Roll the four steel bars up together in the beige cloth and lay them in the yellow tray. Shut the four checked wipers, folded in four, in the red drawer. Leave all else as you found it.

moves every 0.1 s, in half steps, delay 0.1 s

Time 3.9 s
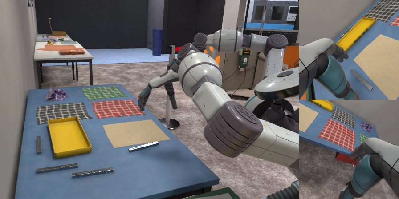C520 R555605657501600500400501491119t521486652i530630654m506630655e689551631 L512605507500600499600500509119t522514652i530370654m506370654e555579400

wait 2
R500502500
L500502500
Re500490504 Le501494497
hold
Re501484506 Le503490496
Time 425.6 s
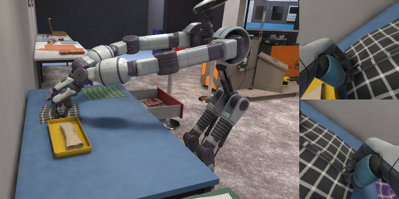C520 R372650624499600502407500464000t521551651i528568654m505564652e469566717 L387648569501600498593500536000t524446651i531428654m506432652e524569569

R500476500e499480503 L500480500
R500476500 L503478501
R500476500 L502480499
R500474500 L502476499
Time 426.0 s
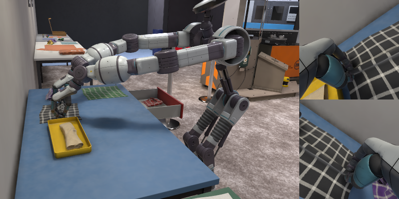C520 R372645624499600502407500464000t521551651i528568654m505564652e469563718 L387644569501600498593500536000t524446651i531428654m506432652e524567568

R498468501498500501500 L503468501501500502500e506474484
R500462500499500503500 L503462501499500503500
R503460501499500503500 L504460500499500503500
R503458501499500503500 L504460503499500503500
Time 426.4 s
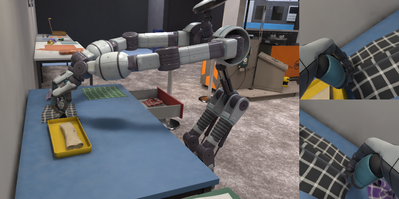C520 R371638623498600501407498464000t521551651i528568654m505564652e468559721 L388637569499600498593502536000t524446651i531428654m506432652e526561565

R501462502499500503500 L504462500499500503500
R504462500498500505500e498474519 L507462501498500505500
R510462502496500506500e498470528 L512462503498500505500
R513462505496500506500 L517462508499500507500
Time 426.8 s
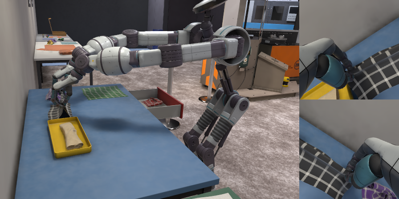C520 R372629624494600500407495464000t521551651i528568654m505564652e468554725 L389629570496600496593505536000t524446651i531428654m506432652e529557560

R512462507497500508500 L516460506497500508500e520470473
R513464505497500508500 L517464508497500508500
R516468506497500508500 L519468507497500508500
R523476507497498508500 L525476510497500508500
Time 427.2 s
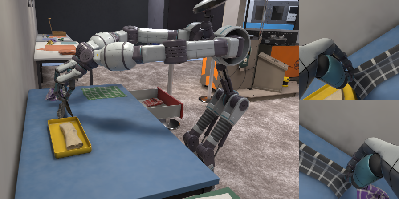C520 R375621625488599497407488464000t521551651i528568654m505564652e468549732 L392620571490599494593512536000t524446651i531428654m506432652e533551554

R528480511497500508500 L531480510497500508500
R533484513497500508500 L535482512497500508500
R533484513497500508500 L535482512497500508500e529486468
R521488508498500505500e504490527 L524488509498500505500e519486480
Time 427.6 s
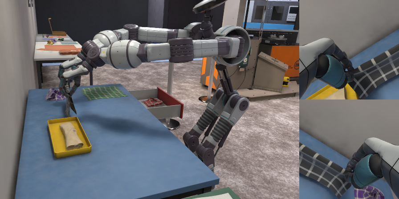C520 R381617627482598495408481464000t521551651i528568654m505564652e469547742 L399616574483598491591519536000t524446651i531428654m506432652e540548546

Re502494508 L511498504
hold
L497504499
R500502500
